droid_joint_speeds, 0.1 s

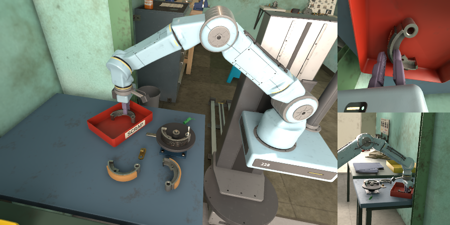R joints 77 49 -12 74 -7 67 -20, 133 -620 811, 0 -1 -100, 100 2 0, 15. Torso joints 399. Camera 703 -364 1273, -79 -11 -61, -18 98 6

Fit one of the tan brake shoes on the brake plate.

[-0.02, -0.09, -0.02, -0.03, -0.06, 0.14, -0.03, 0.68, 0.002]
